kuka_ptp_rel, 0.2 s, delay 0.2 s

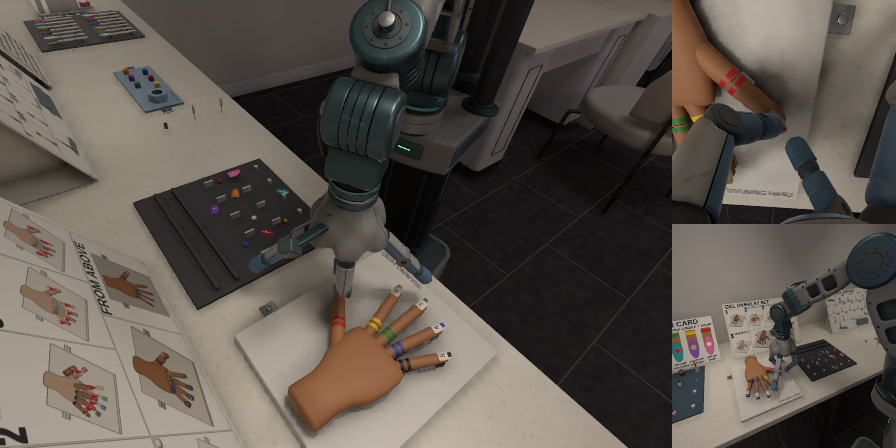R joints -38 23 24 106 0 50 159, 559 205 56, 0 0 -100, -81 -59 0, 11, tips 0 -15 157, 124 0 139, 0 15 157, -124 0 138. Torso joints 540. Base. Camera 860 379 510, -60 -38 -70, -61 79 9

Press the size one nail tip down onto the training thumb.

PTP_REL {A1 0.08, A2 -0.01, A3 0.37, A4 -0.05, A5 0.00, A6 -0.30, A7 -0.07}
GRIP(13.0)
SET_thumb({thumb_x 0.0, thumb_y -1.0, thumb_z 1.1})
